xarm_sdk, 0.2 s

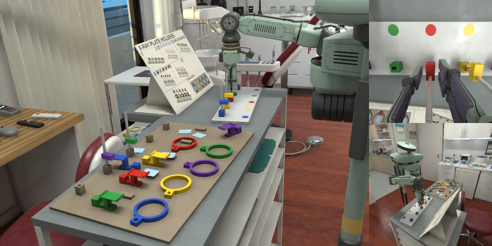R 707 -186 74, 1 -1 -100, -46 89 -2, 31. Base. Camera -137 894 468, 67 -64 -37, -71 -70 -7
arm.set_servo_cartesian([707.0, -186.1, 74.4, -179.1, 0.0, -152.9])
arm.set_gripper_position(221)
base.move(0.0, 0.0, 0.0)

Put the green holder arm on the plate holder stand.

arm.set_servo_cartesian([707.0, -186.0, 74.7, -179.2, 0.0, -152.9])
arm.set_gripper_position(257)
base.move(-0.2, -0.2, 0.0)
